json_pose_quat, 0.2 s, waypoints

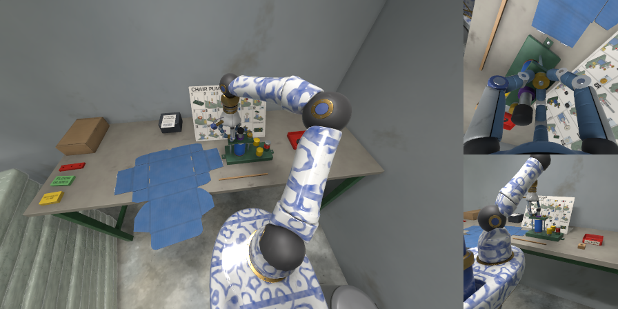R 536 54 158, 1 0 -100, 100 6 1, 25, tips 0 -20 147, 18 9 147, -18 11 147. Base. Head -10 51. Camera 15 138 679, 61 -11 -78, -17 -99 0
{"arm": {"position": [0.536, 0.054, 0.158], "rotation": [0.004, 0.686, 0.727, 0.003], "gripper": 0.025, "thumb": [0.000, -0.020, 0.147], "index": [0.018, 0.009, 0.147], "middle": [-0.018, 0.011, 0.147]}, "base": [0.000, 0.000, 0.000], "head": [-0.171, 0.897]}

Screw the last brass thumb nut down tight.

{"arm": {"position": [0.536, 0.053, 0.157], "gripper": 0.032, "thumb": [0.000, -0.026, 0.146], "index": [0.023, 0.013, 0.146], "middle": [-0.023, 0.013, 0.146]}, "head": [-0.173, 0.894]}
